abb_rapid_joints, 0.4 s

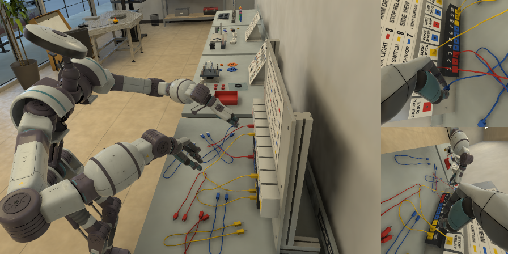R joints 89 69 -66 121 84 -41 -52, 686 -203 1081, 64 4 -77, 1 100 6, 8, tips 21 38 153, 23 79 155, 8 54 93. L joints 72 50 -50 108 31 -61 -7, 823 263 999, 49 41 -77, -69 72 -6, 0, tips 20 -44 152, 25 -73 154, 9 -55 79. Torso joints 481. Base. Camera 837 -1181 1830, -15 85 -50, 99 14 -6
T_ROB_R: MoveAbsJ [89.5,68.7,-66.5,121.4,83.6,-41.0,-51.6], vmax, fine, tool0;
T_ROB_R: g_MoveTo 8.1;
T_ROB_R: Set_thumb [21.0,37.8,153.5];
T_ROB_R: Set_index [23.2,78.7,155.1];
T_ROB_R: Set_middle [8.4,53.9,93.1];
T_ROB_L: MoveAbsJ [72.0,49.7,-50.1,108.1,31.4,-61.3,-6.8], vmax, fine, tool0;
T_ROB_L: g_MoveTo 0.1;
T_ROB_L: Set_thumb [20.3,-43.8,152.5];
T_ROB_L: Set_index [24.5,-73.1,154.3];
T_ROB_L: Set_middle [8.9,-55.5,78.5];
Set_torso [481.2];
Set_base [0.0,0.0,0.0];

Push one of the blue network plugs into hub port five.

T_ROB_R: MoveAbsJ [89.4,68.6,-66.5,121.3,83.6,-41.0,-51.7], vmax, fine, tool0;
T_ROB_R: g_MoveTo 8.6;
T_ROB_R: Set_thumb [21.1,37.6,153.5];
T_ROB_R: Set_index [23.4,78.6,155.0];
T_ROB_R: Set_middle [8.3,54.2,92.7];
T_ROB_L: MoveAbsJ [78.4,47.6,-51.9,109.0,43.1,-60.3,-17.3], vmax, fine, tool0;
T_ROB_L: g_MoveTo 0.0;
T_ROB_L: Set_thumb [24.4,-63.8,145.5];
T_ROB_L: Set_index [27.6,-54.0,147.3];
T_ROB_L: Set_middle [8.9,-55.3,78.5];
